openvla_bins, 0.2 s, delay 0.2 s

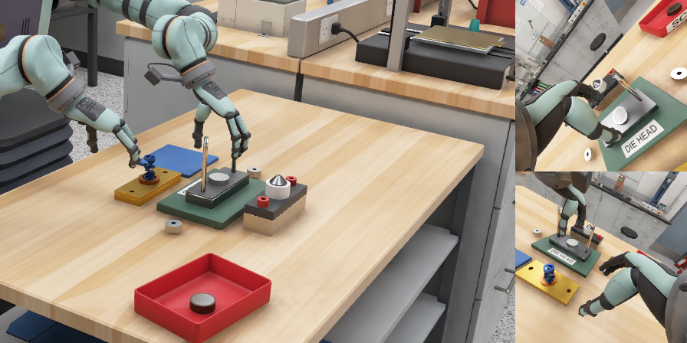R -240 -31 1395, 10 73 67, 89 24 -39, 70, tips 12 -2 105, 18 80 106, 3 80 105. L -71 -42 1463, -8 92 37, -89 -23 40, 63, tips 13 -1 105, 18 -77 105, 3 -77 106. Base. Camera 619, 8 -92 -38

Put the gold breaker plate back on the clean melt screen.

131 135 136 128 128 128 222 128 128 128 128 128 128 128 128 128 113 120 148 112 124 136 220 128 128 128 128 128 128 128 128 128 128 128 128
